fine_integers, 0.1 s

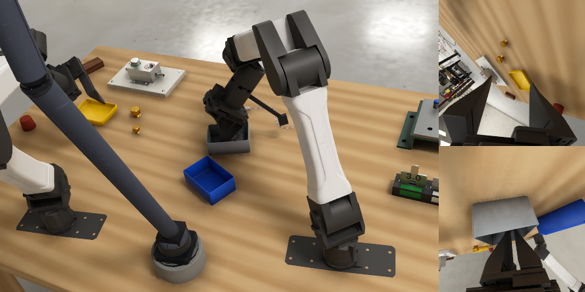R 335 -14 28, -33 56 -76, -91 -41 10, 8. L 309 306 117, 62 -10 -78, -43 78 -44, 75. Camera -529 -332 826, 70 27 -66, 24 -96 -14
33454,-1371,2818,-22302,15046,9059,840,30857,30615,11715,-7754,23909,-4039,7500

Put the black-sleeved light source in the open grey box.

33455,-1369,2544,-22287,15056,9073,2340,30857,30610,11715,-7753,23910,-4039,7500
